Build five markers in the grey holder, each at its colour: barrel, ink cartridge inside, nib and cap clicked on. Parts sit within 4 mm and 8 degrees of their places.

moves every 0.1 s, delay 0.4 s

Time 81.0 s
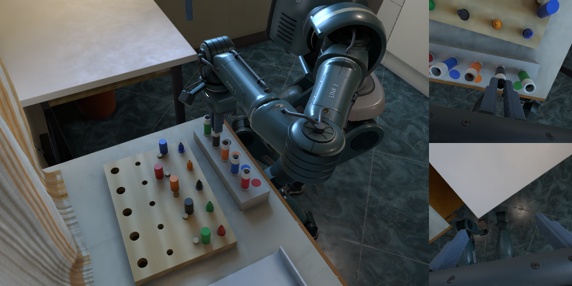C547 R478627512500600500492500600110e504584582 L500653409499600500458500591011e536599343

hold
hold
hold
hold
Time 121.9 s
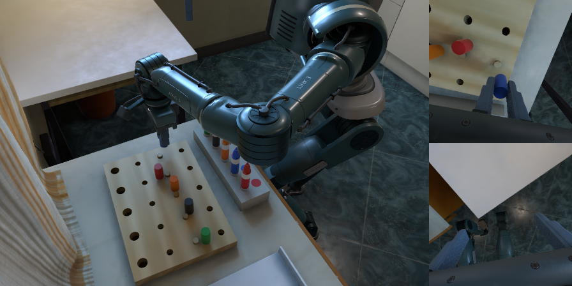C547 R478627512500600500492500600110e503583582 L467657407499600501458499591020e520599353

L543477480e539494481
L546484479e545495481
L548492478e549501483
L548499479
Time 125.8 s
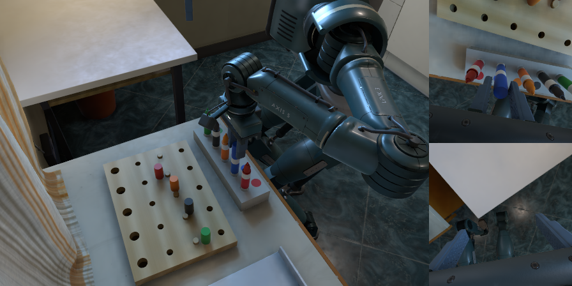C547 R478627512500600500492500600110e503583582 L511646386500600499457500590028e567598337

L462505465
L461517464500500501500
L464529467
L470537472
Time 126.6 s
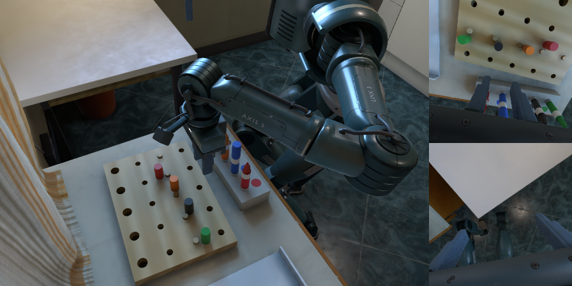C547 R478627512499600500492500600110e503583582 L489644366500600501457499590033e557599337

L499509500
hold
hold
hold
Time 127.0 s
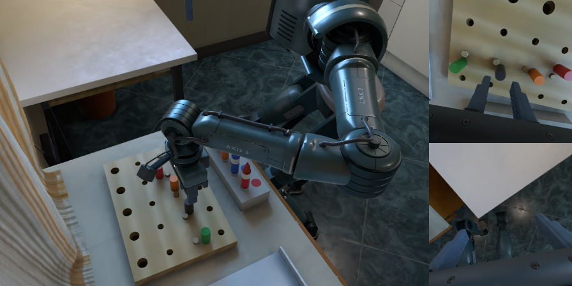C547 R478627512500600500492500600110e503583582 L484658362500600500457499590033e555600338

L501507499
L501515499
L501519499
L500518500
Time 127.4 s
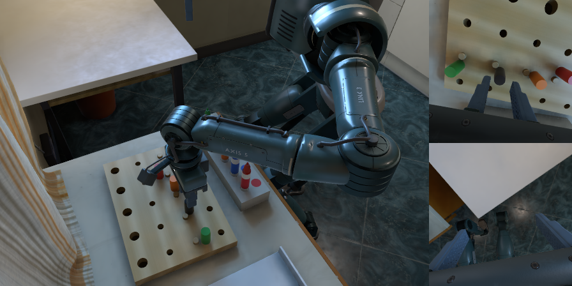C547 R478627512500600500492500600110e503583582 L484660362499600500457499590033e555600338

L500514500
L500509500
L500505500
hold
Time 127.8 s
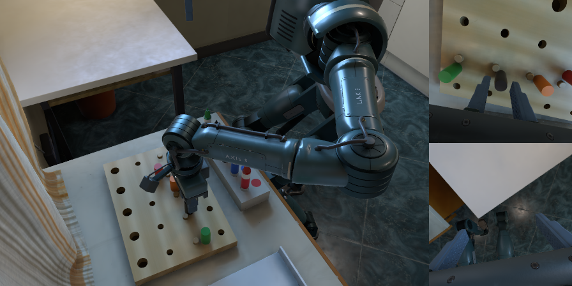C547 R478627512500600500492500600110e503583582 L484667361499600500457500590033e555601338

hold
L500499500500500500477
hold
hold
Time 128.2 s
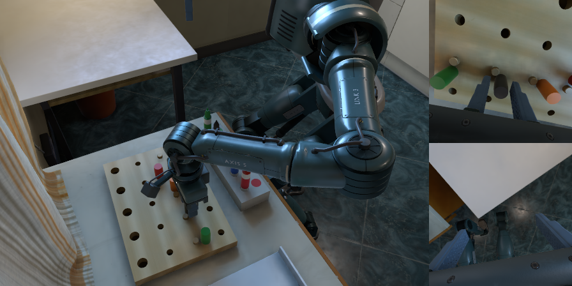C547 R478627512500600500492500600110e503583582 L484669361499600500457499590033e555601338

hold
hold
hold
L500492501
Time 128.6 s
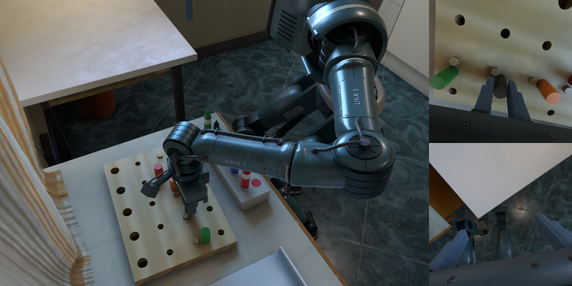C547 R478627512500600500492500600110e503583582 L484669362499600500457500590021e555601338

L500483501
L501470505
L503460510
L505455517
L508456525
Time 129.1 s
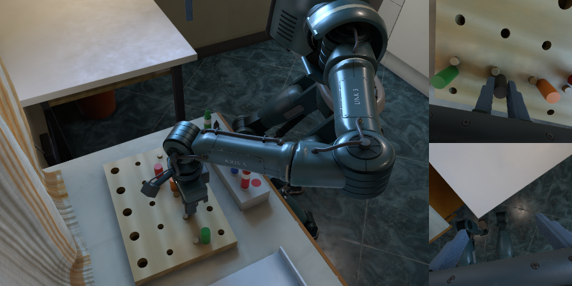C547 R478627512500600500492500600110e503583582 L484667362499600500457499590020e555601338

L510461534
L513468539
L514476544e485490504
L515484547
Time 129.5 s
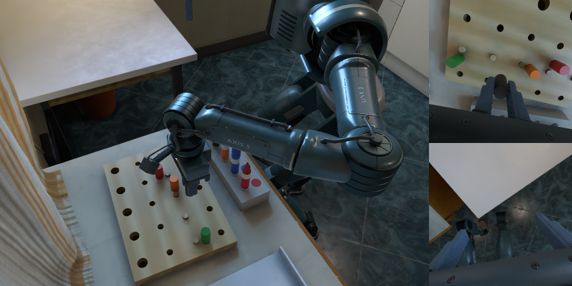C547 R478627512500600500492500600110e503583582 L486650367499600500457499590020e555598338

L517492549
L517499548
L514504543
L512506536
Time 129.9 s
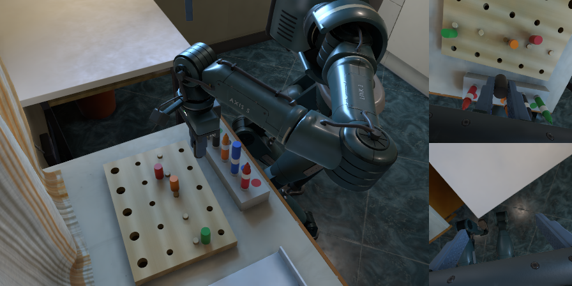C547 R478627512500600500492500600110e503583582 L491637384499600499457500590020e549595339

L508507524
L504507513
L502505505
hold
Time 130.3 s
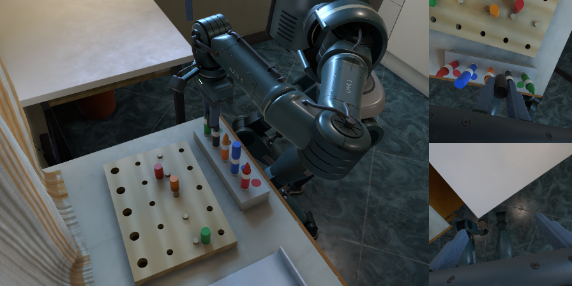C547 R478627512500600500492500600110e503583582 L498637403499600499457500590020e539593342

L500500500
hold
L500501500
L500507500
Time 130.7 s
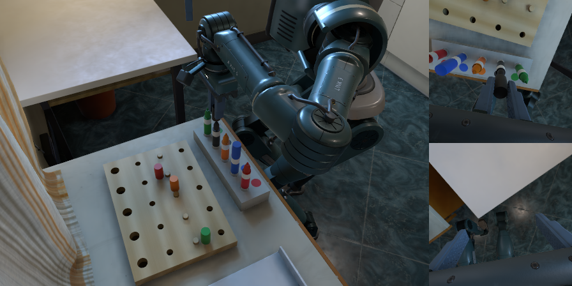C547 R478627512500600500492500600110e503583582 L500640408499600500457500590020e536593343

L500513500
L500516500
L500515500
L500513500
L500511500
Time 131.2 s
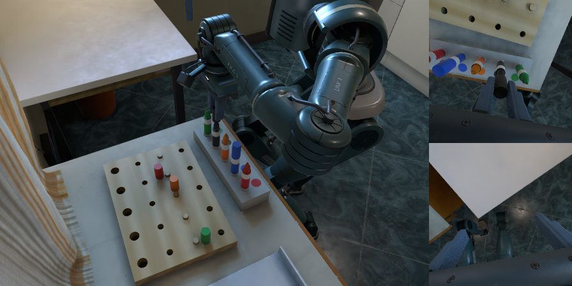C547 R478627512500600500492500600110e503583582 L499642409499600500457500590020e536594343

L500509500
L500508500
L501510500
L501511499
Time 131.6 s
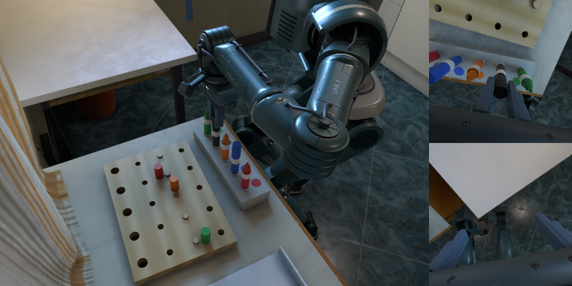C547 R478627512500600500492500600110e503583582 L499648409499600500457500590020e537596343

L501511499
hold
hold
hold
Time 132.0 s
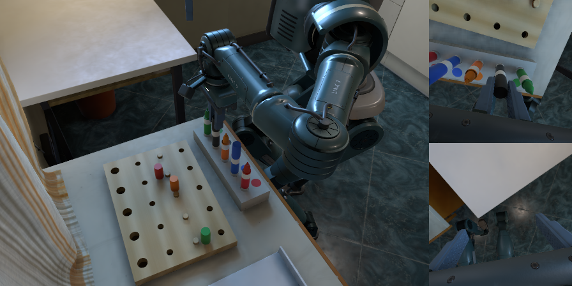C547 R478627512499600500492500600110e503583582 L499649409498600500457499590020e537597343

L501505500e500498500
L501501500500500498510
L501501500500500499508
hold
hold
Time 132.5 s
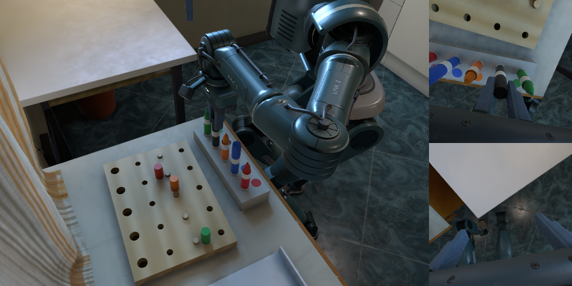C547 R478627512499600500492500600110e503583582 L499649409498600500457499590020e537596343

L500499500
hold
hold
hold
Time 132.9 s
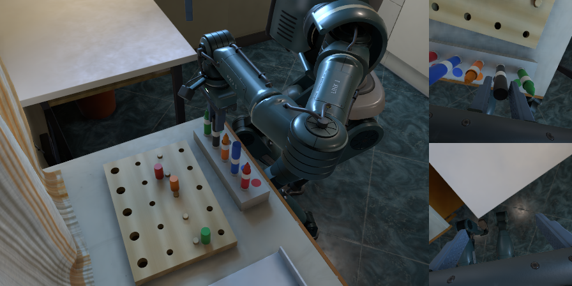C547 R478627512500600500492500600110e503583582 L499649409499600500457500590028e536596343

L500493500
L500485500
L498476498
L495472495500500500505
L487477484
L478485472
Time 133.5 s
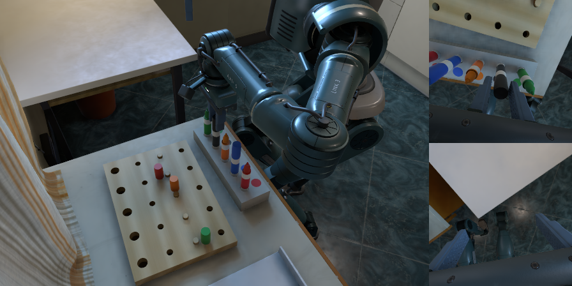C547 R478627512500600500492500600110e503583582 L500647409499600500457500590028e536595343

L471496465
L468505462
L470515461
L472522463
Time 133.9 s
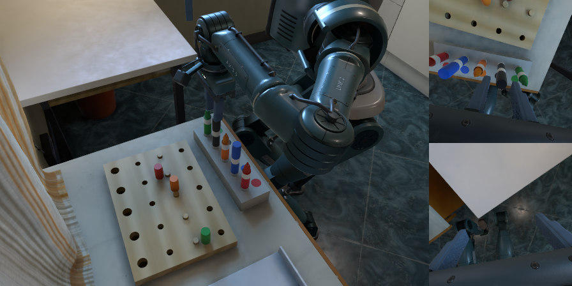C547 R478627512500600500492500600110e503583582 L496637404499600500457500590033e539593342

L475530468
L479535474e500506500
L485536481e499506500
L491532489e498505501
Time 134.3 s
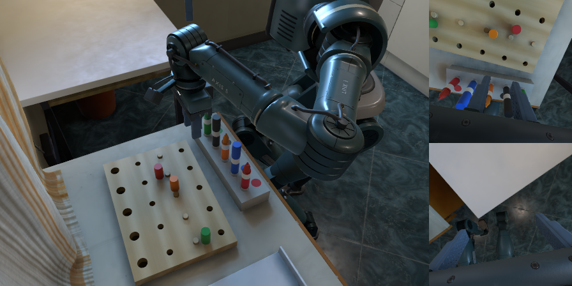C547 R478627512500600500492500600110e503583582 L483640388500600500457500590033e541596341

L496524495e499505500
L498515498
L500508500
hold
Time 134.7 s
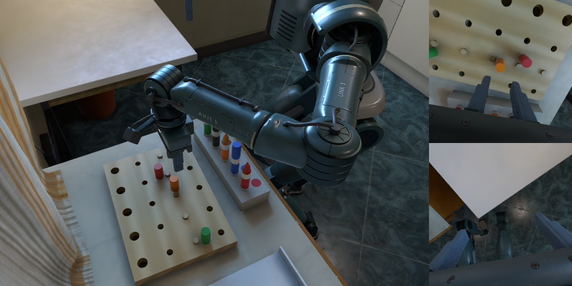C547 R478627512500600500492500600110e503583582 L475654378500600500457500590033e541598341

hold
hold
L500508500
L499515500
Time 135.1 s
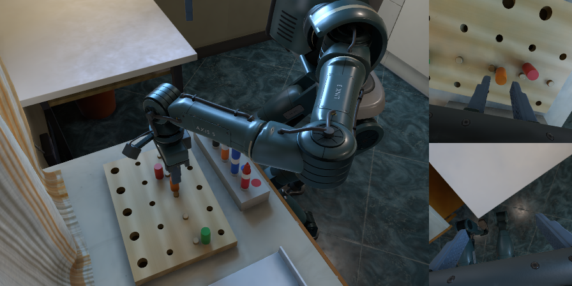C547 R478627512500600500492500600110e503583582 L474660377500600500457500590033e541600341

L500519501
L500518501
L500514500
L500509500
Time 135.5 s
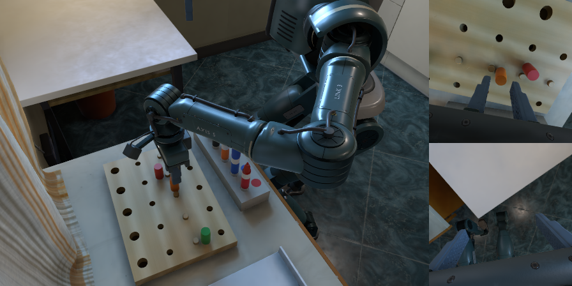C547 R478627512499600500492500600110e503583582 L474662377500600500457500590033e540600341

L500504500
hold
hold
L500500500500500500477
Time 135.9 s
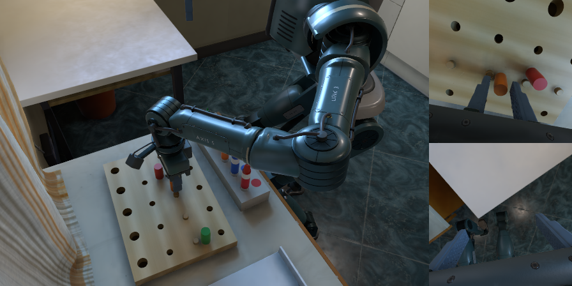C547 R478627512500600500492500600110e503583582 L474668377500600500457500590033e540602342

hold
hold
hold
hold
hold
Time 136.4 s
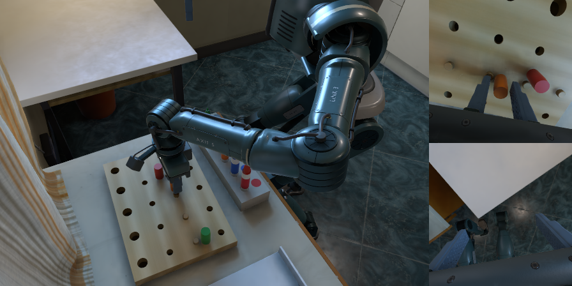C547 R478627512500600500492500600110e503583582 L474669377499600500457500590028e540602342

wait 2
L500492500
L500482501
L503468502
L507459504
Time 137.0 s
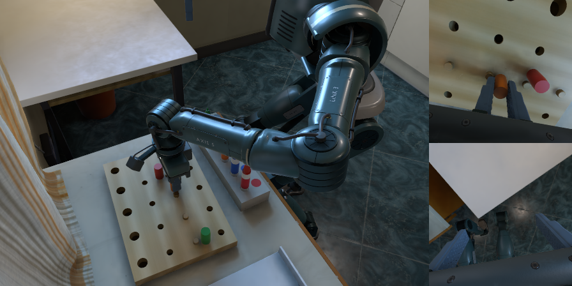C547 R478627512500600500492500600110e503583582 L474669377499600500457500590020e540602342

L512454508
L518454513
L527458518
L533465521e512489497
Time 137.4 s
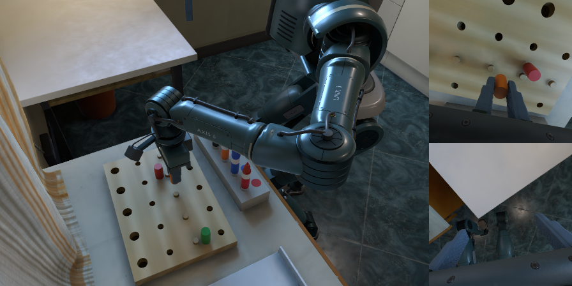C547 R478627512500600500492500600110e503583582 L476657378499600500457500590020e542600341

L538478525
L541490527
L539499525
L532505520
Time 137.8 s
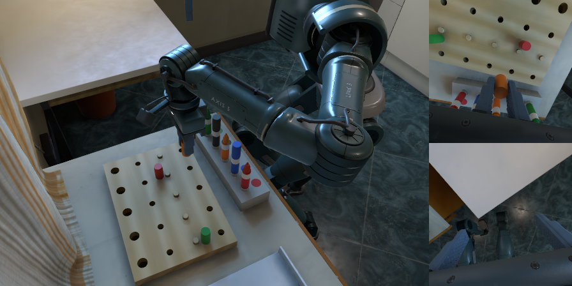C547 R478627512500600500492500600110e503583582 L486639385499600500457500590020e546595340

L522508514
L513508508
L505505504
hold
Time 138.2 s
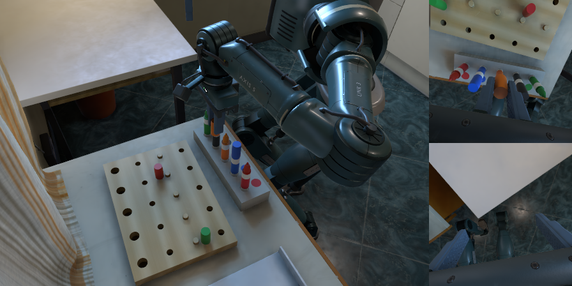C547 R478627512500600500492500600110e503583582 L502637395499600499457500590020e550595339

hold
hold
L500507500
L500514500
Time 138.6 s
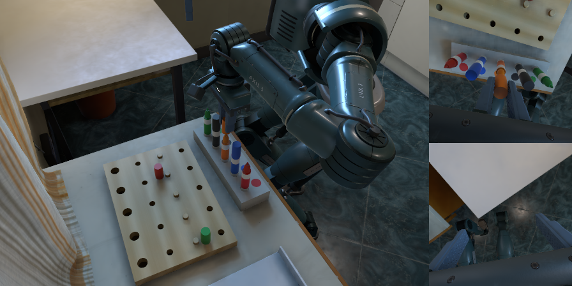C547 R478627512500600500492500600110e503583582 L505640397499600500457500590020e551595338

L500517499
L500515499
L500513500
L500511500
L500509500
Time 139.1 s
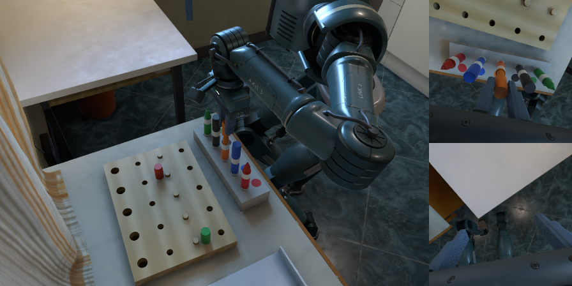C547 R478627512500600500492500600110e503583582 L505643397499600500457500590020e551597338

L500508500
L500510500
L501511499
L501511499
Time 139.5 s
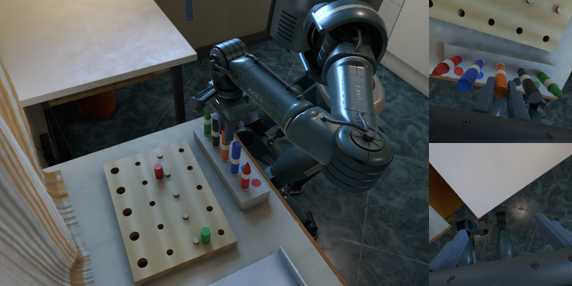C547 R478627512500600500492500600110e503583582 L505648397499600500457500590020e552598338

hold
hold
L501505500
L501501500500500499510
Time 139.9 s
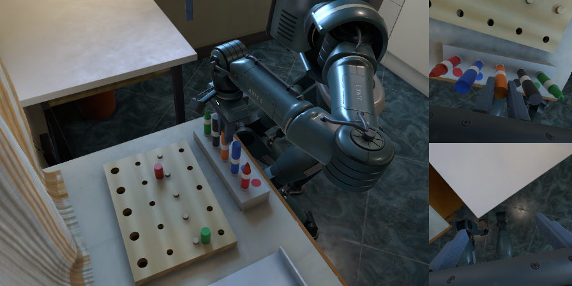C547 R478627512499600499492500600110e503583582 L505649397498600499457500590020e552598338

L501501500500500499508
L501500500
hold
hold
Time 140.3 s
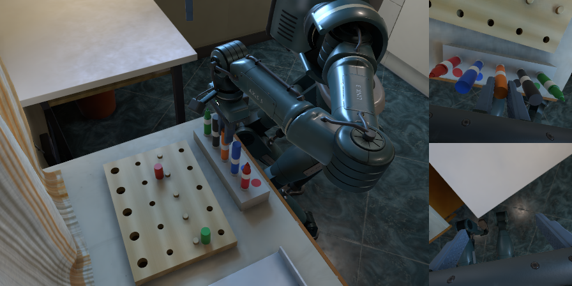C547 R478627512500600500492500600110e503583582 L505649397499600499457500590020e552598338

hold
L500492500
L499484500
L497476499
L492473498500500500505
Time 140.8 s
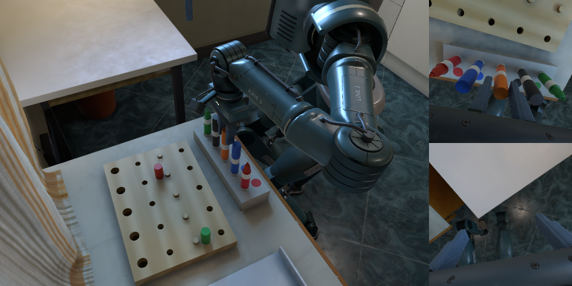C547 R478626512500600500492500600110e503583582 L505649397499600499457500590028e552598338

L478476494e487489504
L463485490
L454496488
L451506487
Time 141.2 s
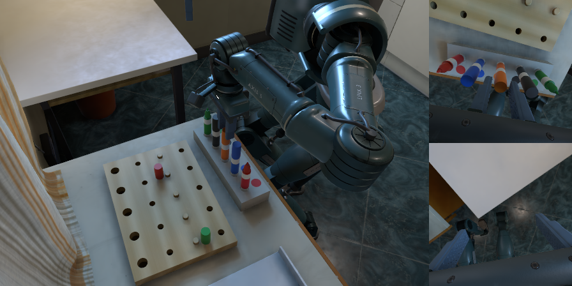C547 R478627512500600500492500600110e503583582 L505641397499600499457500590029e550596339

L452515487
L454522487
L459529489
L464535490
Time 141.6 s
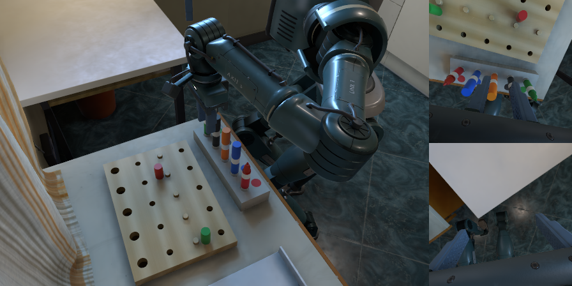C547 R478627512500600500492500600110e503583582 L489636393500600500457500590033e540593342

L475537493
L485534495e493509504
L493526497e496505502
L497516499
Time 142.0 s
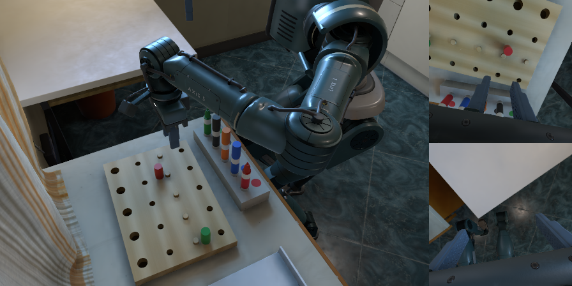C547 R478627512499600500492500600110e503583582 L470646388500600500457500590033e531597346

L500509500
hold
L500500500
hold
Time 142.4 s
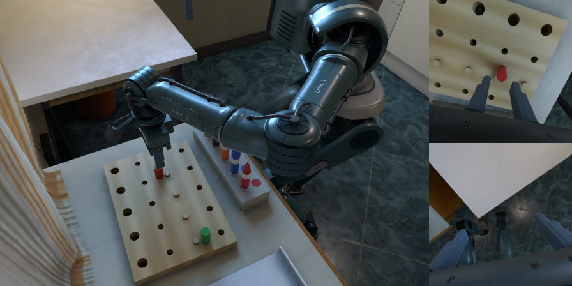C547 R478626512499600500492500600110e503583582 L464658386500600500457500590033e528599347

L500501500
L500507501
L500514501
L500518501
L500518500
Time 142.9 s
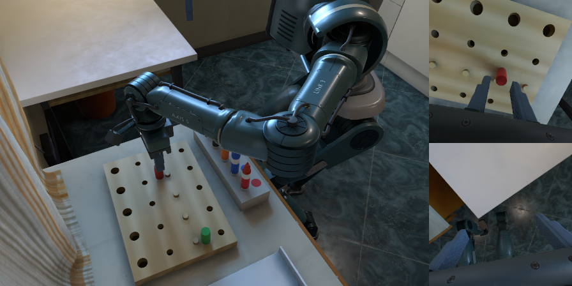C547 R478627512500600500492500600110e503583582 L464660386500600500457500590033e528600347

L500514500
L500510500
hold
hold
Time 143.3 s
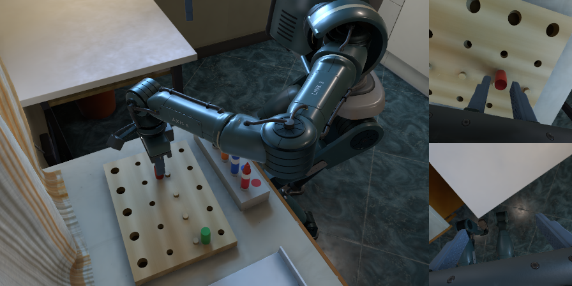C547 R478627512500600500492500600110e503583582 L464666387500600500457500590033e528602347

L500500500500500500477
hold
hold
hold
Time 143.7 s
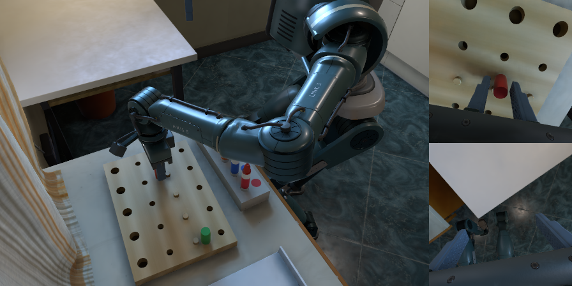C547 R478627512500600500492500600110e503583582 L464669387500600500457500590033e527603347

hold
hold
L500491500
L501481500
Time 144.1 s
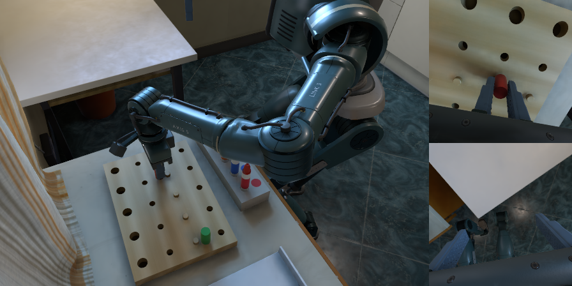C547 R478627512500600500492500600110e503583582 L464669387500600500457500590020e527603348

L506467499
L512458497
L521454495
L529457494e526485488
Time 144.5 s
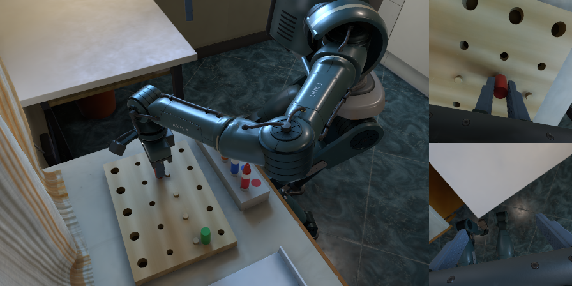C547 R478627512500600500492500600110e503583582 L464665387500600500457500590020e528602347

L537463492
L544470491
L549478490
L552486489
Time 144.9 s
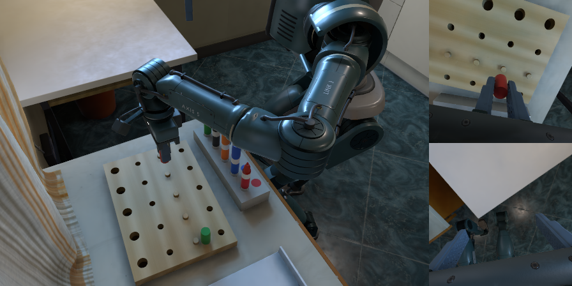C547 R478627512500600500492500600110e503583582 L473647385499600500457500590020e536596343

L554493488
L553499489
L547504490
L540506492
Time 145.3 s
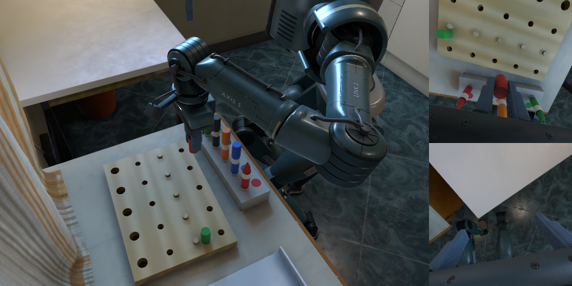C547 R478627512500600500492500600110e503583582 L492637380499600499457500590020e554596338

L528507494
L515507497
L506505499
hold
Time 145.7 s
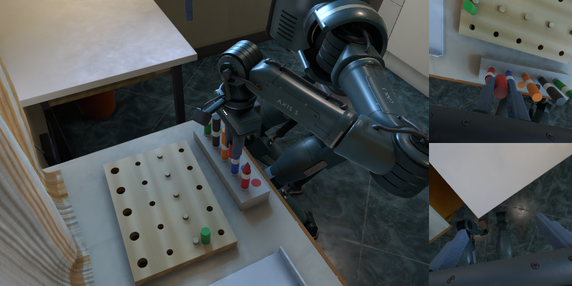C547 R478627512500600500492500600110e503583582 L513638376499600499457500590020e575599337

hold
hold
L500507499
L500514499
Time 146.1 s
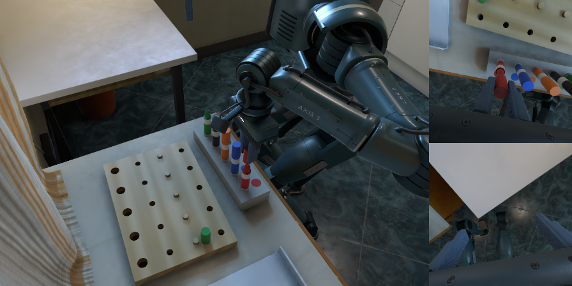C547 R478627512500600500492500600110e503583582 L517640375500600499457501590020e580600338

L500517500
L500515500
L500513500e504504502
L501511500
L500509500
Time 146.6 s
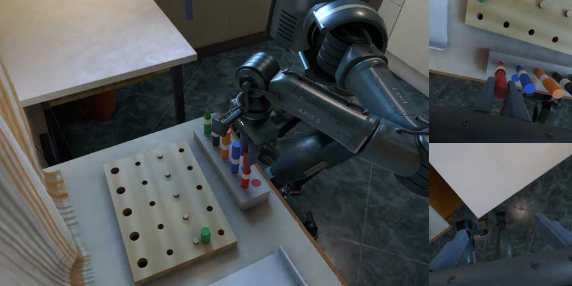C547 R478627512500600500492500600110e503583582 L517644375500600499457501590020e581600338

L500508500
L500510500
L501512499
hold
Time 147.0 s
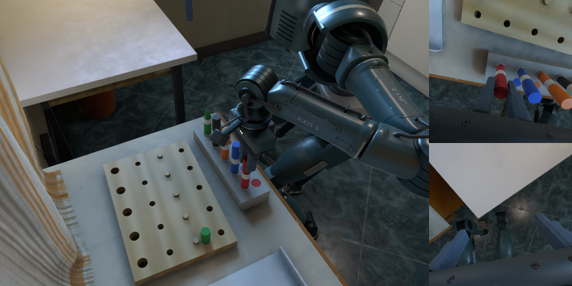C547 R478627512500600500492500600110e503583582 L517648375499600499457501590020e582601338

L501511500501500499500
L501510500
hold
hold
